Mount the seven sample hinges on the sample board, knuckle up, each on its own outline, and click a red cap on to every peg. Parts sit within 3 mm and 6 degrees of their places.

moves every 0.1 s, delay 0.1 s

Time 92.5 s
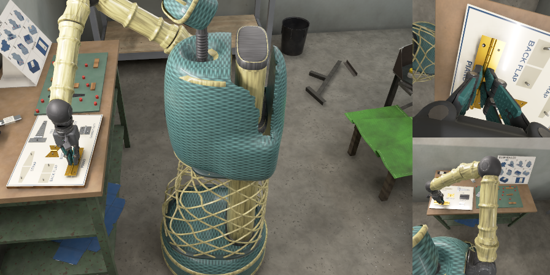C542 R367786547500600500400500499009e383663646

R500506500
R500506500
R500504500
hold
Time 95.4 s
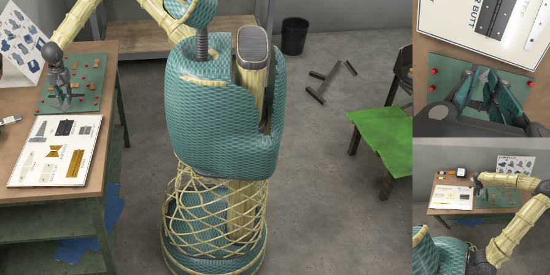C542 R339779635500600500400500494020e404671720

R487500540501499500500
R488500535
R489502530e510509517
R491503526500500501500
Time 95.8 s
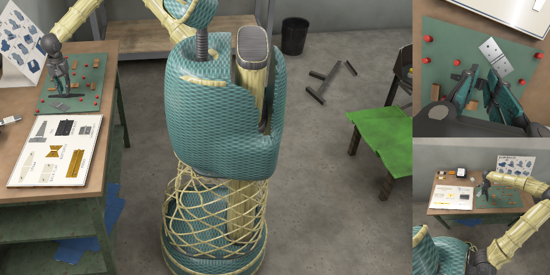C542 R334779652500600500400500493020e411675730

R494506520
R496508513
R497508506
R499507502
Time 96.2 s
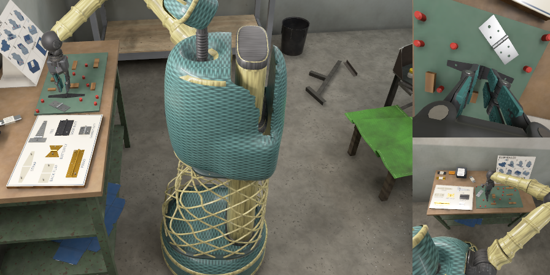C542 R331782660500600500400500493020e413678735

R500504500
hold
hold
hold
hold
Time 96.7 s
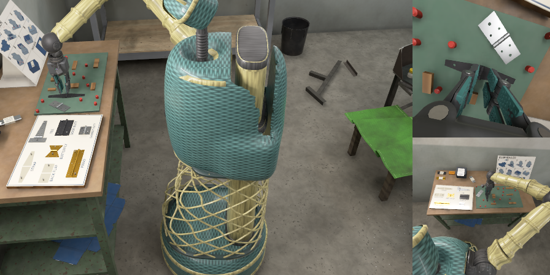C542 R331784660500600500400500493020e412679735

R500506499
R501513499
R500515500
R500514500e495508501
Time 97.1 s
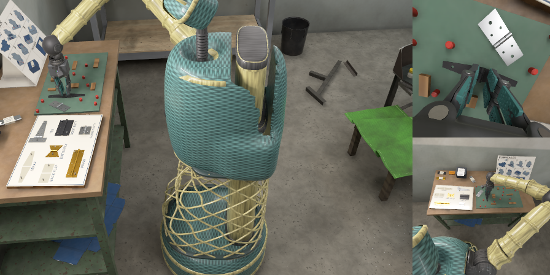C542 R331787660500600500400500493020e411680734

R500511499
R500508499
hold
R501502500500500500490
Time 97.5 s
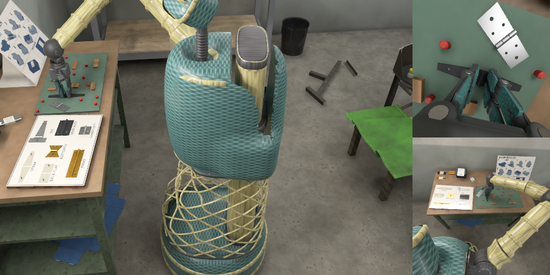C542 R331791660500600500400500493020e410682734

R501502500500500500490
R501502500500500500490
R500501500500500500495
R500501500500500500495
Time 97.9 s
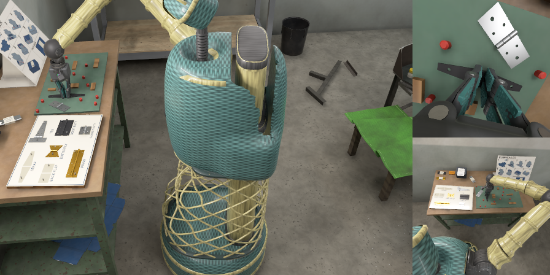C542 R331791660500600500400500493009e410682734

hold
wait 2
R500492499
R500482497500501500500
R499471487500505500500
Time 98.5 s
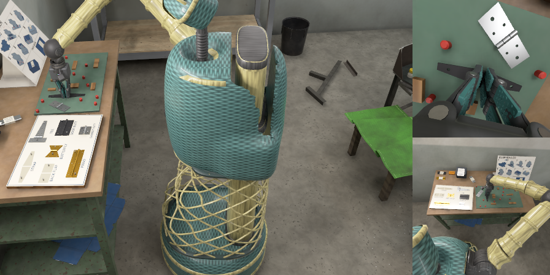C542 R331790660500600500400500493009e410681734

R498468473500511500500e495482482
R496478455501518499500e483481468
R495491441500524499500e473481456
R494498435500526500500e470482449
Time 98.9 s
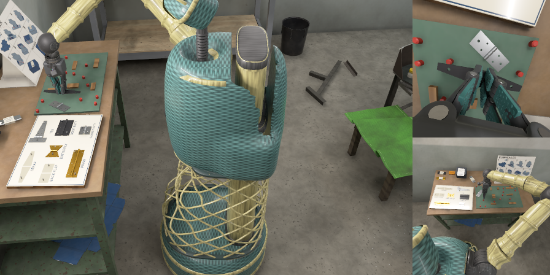C542 R330779649500600500400500510009e408674727

R495499435500526500500e472483446
R495499435500526501500e475485444
R495500435500526501500e477487443
R495500434499526500500e479489441
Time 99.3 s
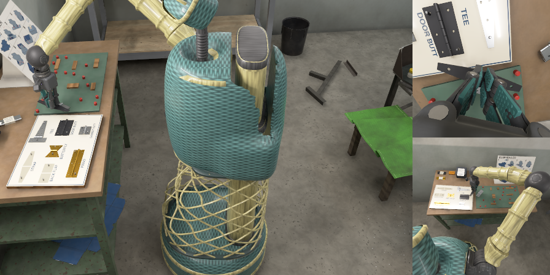C542 R328778621500600501412500548009e396666702

R495500435499526500500e482490440
R494500436499526501500e485492439
R494500436500525501500e488495439
R495499439500524500500e491497441
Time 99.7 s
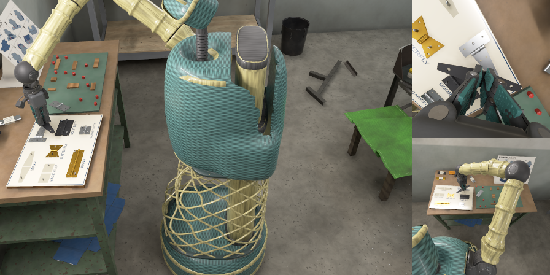C542 R325779592500600500437500578009e387662676

R495500443499523500500e493499445
R495499448499521501500e495500451
R496500452500519501500e497502454
R497500457500517500500e499503459
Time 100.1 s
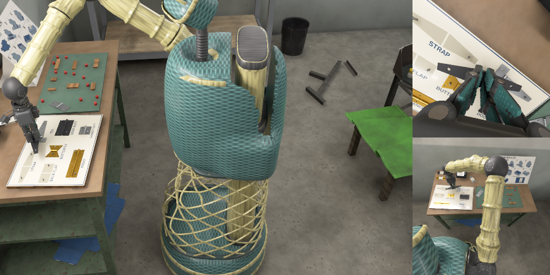C542 R323779567500600501468500595009e384661651

R497501462499516500500e500504464
R497502468499514501500e500504469
R497503473500511501500e499506474
R498505479500506500500e498507480
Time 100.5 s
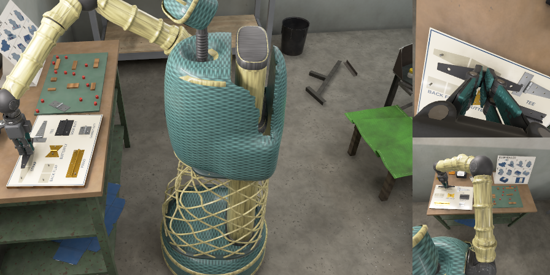C542 R322779550500600500492500600009e384663634

R499508485500502500500e498507486
R499508492
R500507498
hold
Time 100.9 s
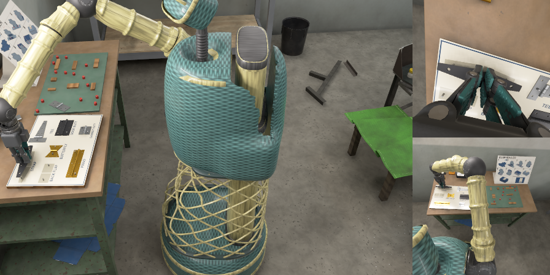C542 R321782543500600501498499600009e383666627

hold
R500500500
hold
hold
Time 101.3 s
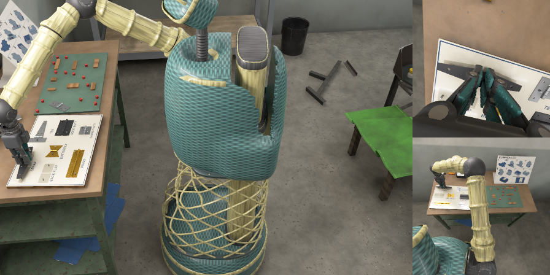C542 R321783543500600500497500600009e383667627

hold
R501503500500501500500
R500507500
R500508500
R500507500
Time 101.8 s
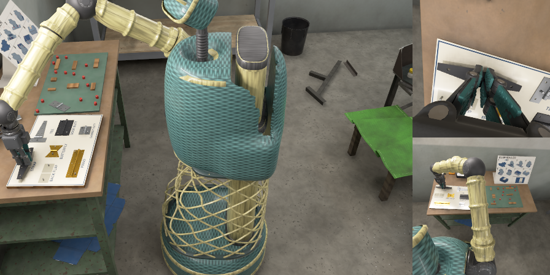C542 R321785543500600501498499600009e382667626

R500506500
R500506499
R500505499
R500504500
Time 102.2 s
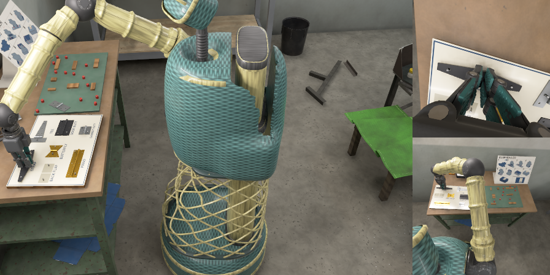C542 R321788543500600501498499600009e382669625

hold
hold
R500502500500500500511
hold
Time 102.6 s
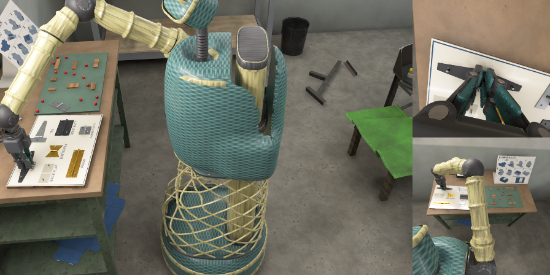C542 R321789543500600500498500600009e381669625

hold
R501502500
hold
hold
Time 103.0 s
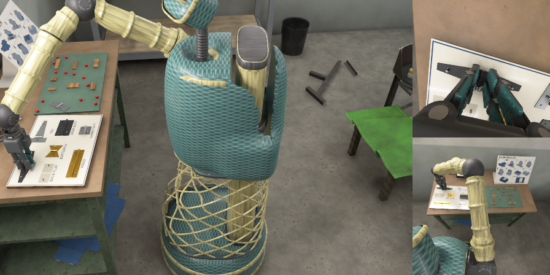C542 R321789543500600500498500600019e382669625

R501493500
R501484503500499500500
R501477515500495500500e503489521
R502477530500490500500
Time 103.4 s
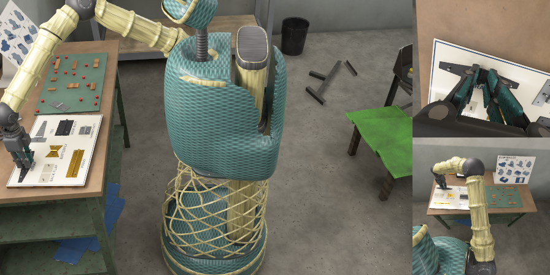C542 R321786543500600500498500600020e383667626

R502485547500486500500
R504493557500483499500e503490554
R505497560500482499500e503495559
R504500562500482499500e505497558
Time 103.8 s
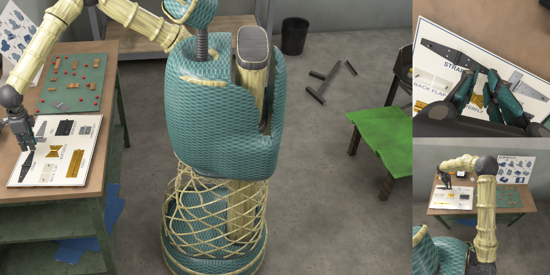C542 R322779562499600500478500598020e384661645

R504500562500481500500e507499557
R504499561500481500500e509501557
R504499561501482500500e511503555
R504500559501482500500e513504553
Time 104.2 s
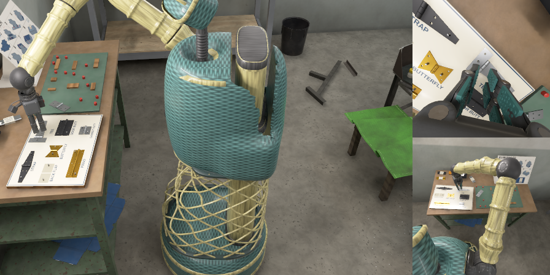C542 R324779589500600499451500587020e387660671

R504500556501483499500e514505550
R504500552501485499500e514507546
R503500547500486500500
R502500543500487500500
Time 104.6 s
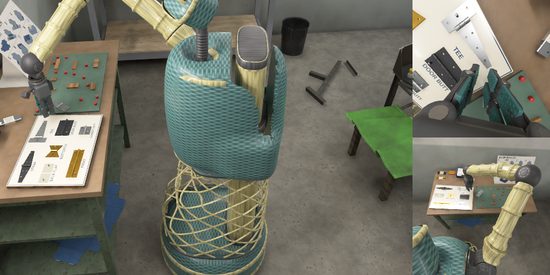C542 R326779614500600500431500572020e393663694

R503500538501488500500
R503501534501490500500e512508528
R502502530501491500500
R501503526500492500500
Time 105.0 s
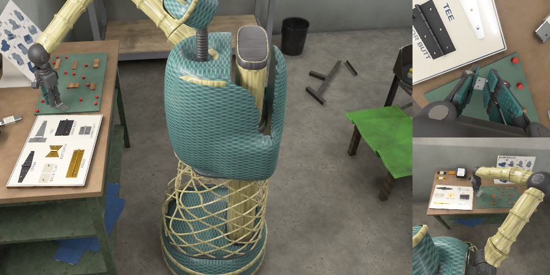C542 R327779631500600500419500558020e400666709

R501505518
R501508512501498500500
R501509506
R500507502
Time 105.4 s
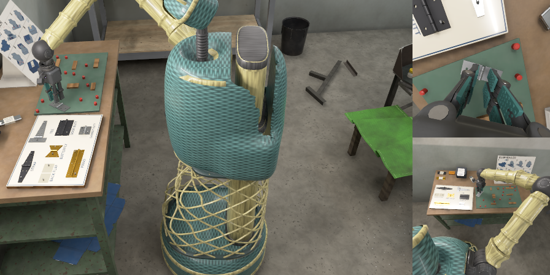C542 R328782640500600500414500552020e403668715

R500504500
R500501499
hold
hold
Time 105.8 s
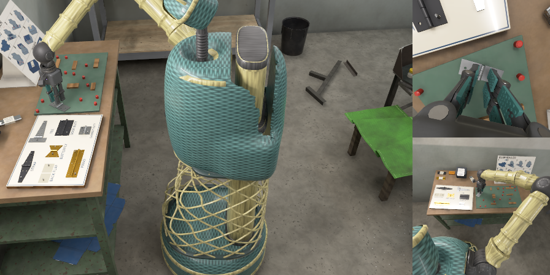C542 R328784640500600500414499551020e402669715

R500506500e497506502
R500512499
R500515500
R500514500500501500500
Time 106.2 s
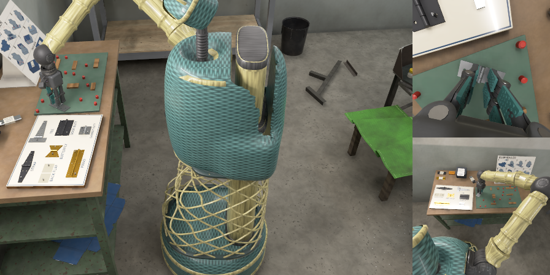C542 R328787640500600500414500551020e401670715

R501511499
R500508499
hold
R500502500500500500490
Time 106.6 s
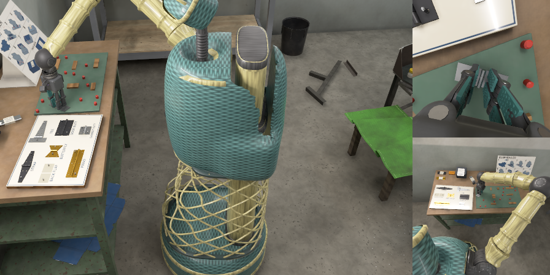C542 R328791640500600500415500552020e399672714

R500502500500500500490
R500502500500500500490
R500502500500500500489
hold
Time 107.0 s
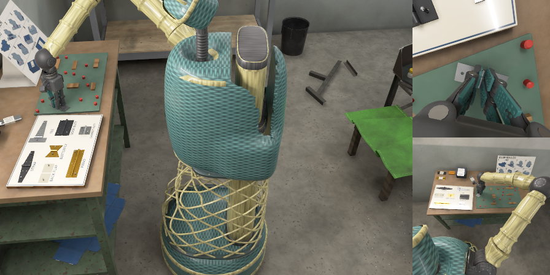C542 R328791640500600500415500552009e399672714

hold
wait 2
R500493500
R501483498
R502473489500503500500e506489497
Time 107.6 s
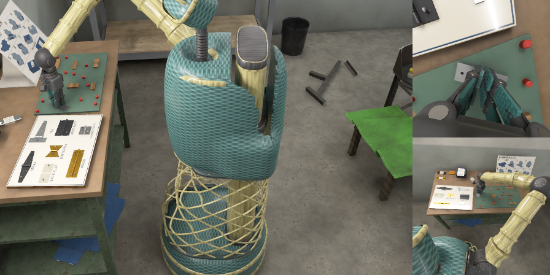C542 R328790640500600500415500552009e399672714

R503469478500507500500
R505477461500511499500
R507488446500514499500e487482459
R508496439501516500500e483485452
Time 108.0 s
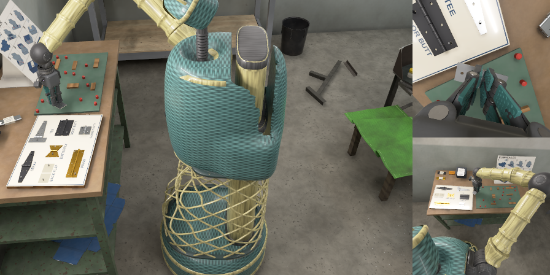C542 R329779628500600500422500563009e400665709

R509499439500517500500e484487450
R509500440499517500500e486488449
R509500439499516500500e488490448
R509500439500516500500e490491447
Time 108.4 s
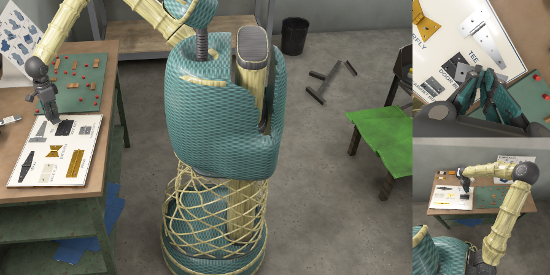C542 R333778601500600500440500580009e394658686

R508500439500517500500e492493446
R508500440499516501500e494494447
R509500442499515501500e496495448
R508499446500515500500e498497451
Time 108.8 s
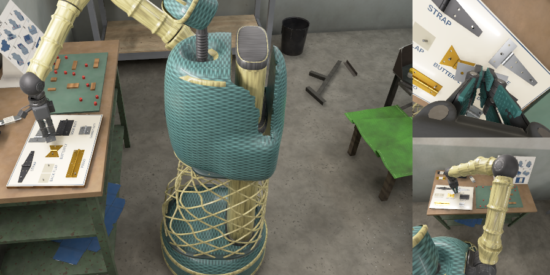C542 R337779574500600500462500592009e390655662

R507500449500514500500e499499454
R507500453499513500500e501500458
R506500458499512500500e502501462
R505500463500510500500e502502466
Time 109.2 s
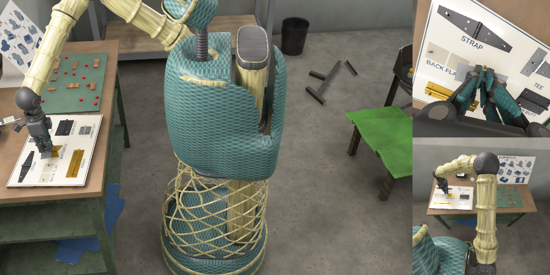C542 R340779553500600500482500598009e390654641

R505501467500509500500e502503470
R505502471499508500500e502503474
R503503475499506501500e502504478
R502505481500504501500e500505483
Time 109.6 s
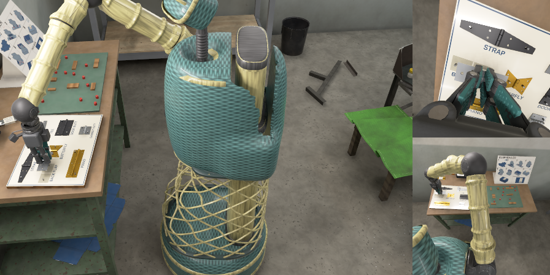C542 R342779539500600500495500600009e391656627

R502508487e498506488
R501508494e498504493
R501508499
hold
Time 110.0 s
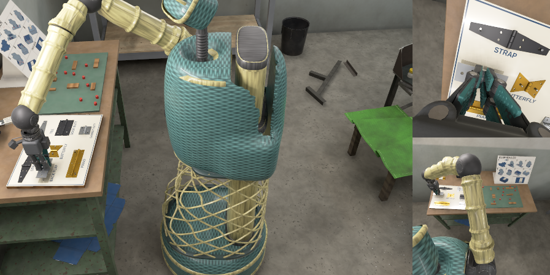C542 R342783534500600501498499600009e390658621

hold
hold
R500503500
R500507499
R500509499
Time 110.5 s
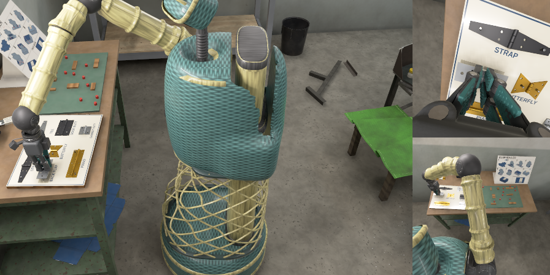C542 R343784534500600500498500600009e390658620

R500508500
R500507501
R500508500
R500505500
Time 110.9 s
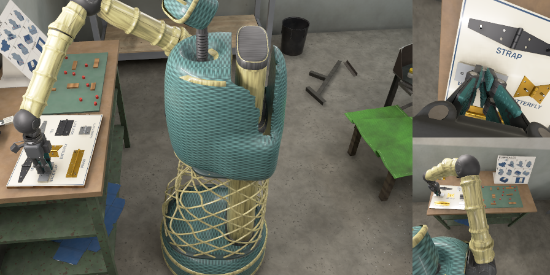C542 R342788534500600500498500600009e389660619

R501503500
hold
R500502500
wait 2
R500502500500500500511
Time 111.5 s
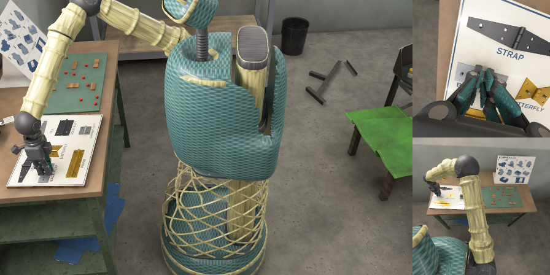C542 R342789534500600500498500600009e389661619

hold
hold
hold
hold
hold
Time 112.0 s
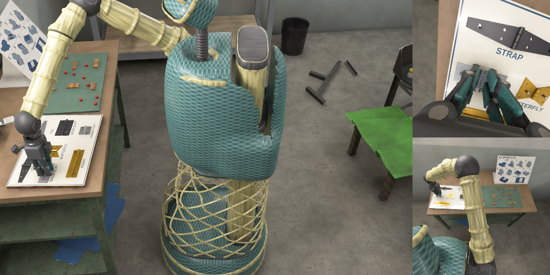C542 R342789534499600500498500600019e389660619

R500494500500500499505
R499484502
R494477515e504489520
R489476530e503487532
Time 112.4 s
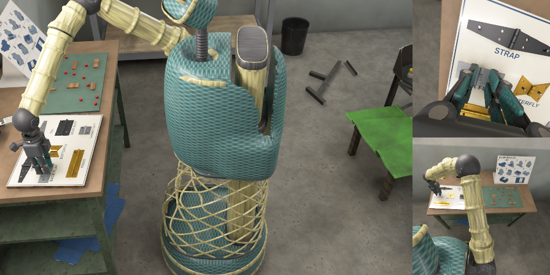C542 R342785535500600500498500600024e390659620

R483484545e500490540
R479494555500500500500e498494544
R478499559e497497545
R477499559e498499544
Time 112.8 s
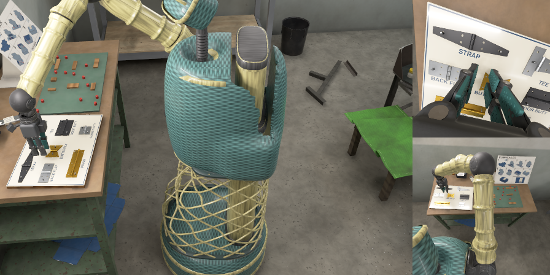C542 R334779556500600500498500600024e390655636

R477499559e499501544
R477500559e500502543
R478500559e501503541
R478500558e502504540
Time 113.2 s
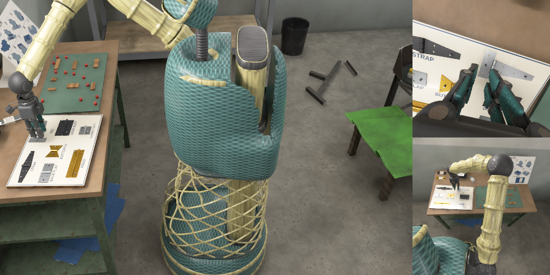C542 R324779582500600500498500600024e389655656

R479500554e503505537
R480499551e503506533
R482499547e504506530
R484499543e503506526
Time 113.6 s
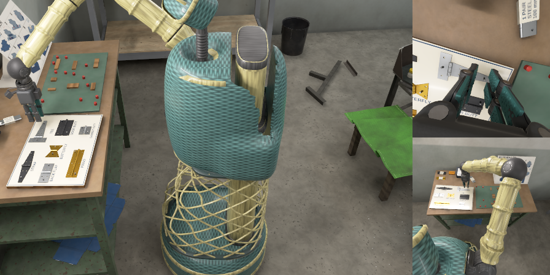C542 R315779606500600500498500600024e390658673

R486500537e503505522
R487500533e503505520
R489501529
R490501525
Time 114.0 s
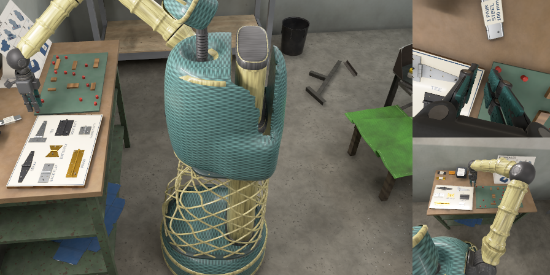C542 R309779622500600500498500600024e391661684

R492503520
R494504515
R497506508
R499507502
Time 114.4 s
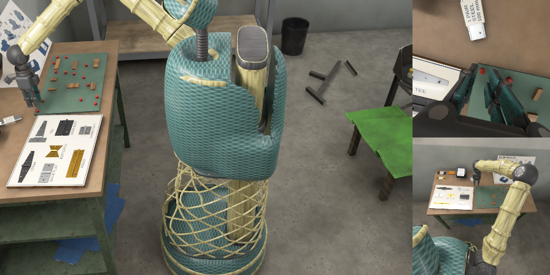C542 R306780630500600500498500600024e391663689

hold
R501501499
hold
hold
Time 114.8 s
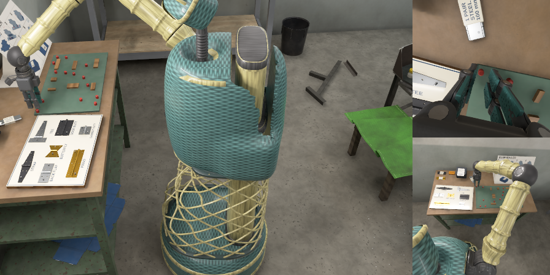C542 R306782630500600500498500600024e391664689

R499507499500500500496
R499514499
R500516500e495508502
R500513500500500500494
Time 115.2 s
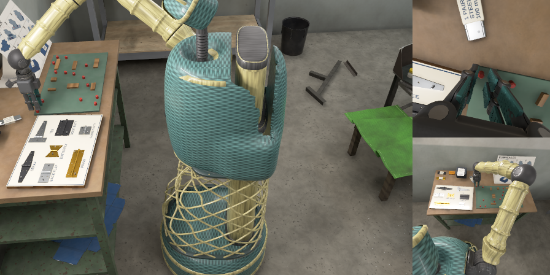C542 R305786630500600500498500600020e389665688

R501509500
R500505499
hold
hold
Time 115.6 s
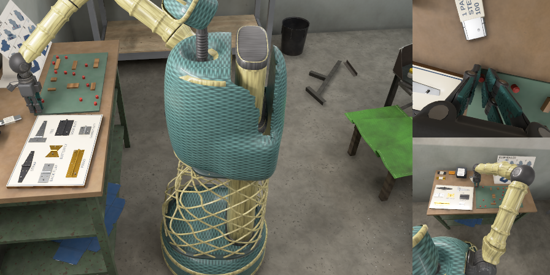C542 R306790630500600500498500600014e388667688

R500500500500500501495
hold
R500500500500500500500
hold
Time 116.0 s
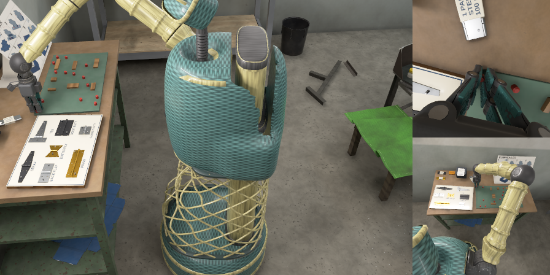C542 R306790630500600500498500600009e388667688

R500500500500500500495
R501500500500500500495
R501500500500500500495
R500500500
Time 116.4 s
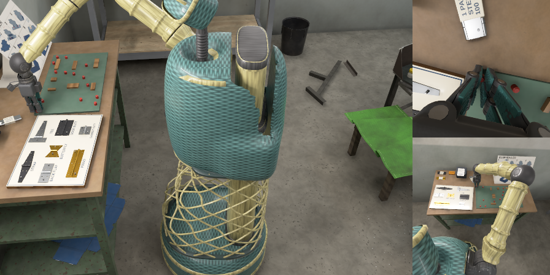C542 R306790630500600500498500600009e388667688

hold
hold
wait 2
R500492499
R502483498500499500500
